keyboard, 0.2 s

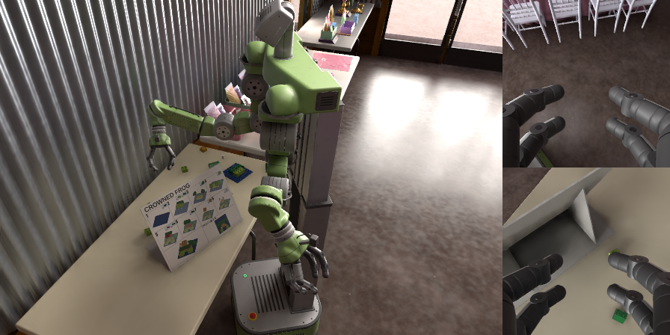R -385 987 1294, 9 80 -59, -99 0 -16, 44, tips 18 -30 147, 18 30 147, -18 30 146, -18 -30 146. L 171 829 596, 52 77 -37, -58 0 -82, 43, tips 18 30 146, 18 -30 147, -18 -30 147, -18 30 147. Base. Camera 1279, 0 60 80, 100 -1 0

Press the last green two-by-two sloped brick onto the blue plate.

B 6 2 4.2
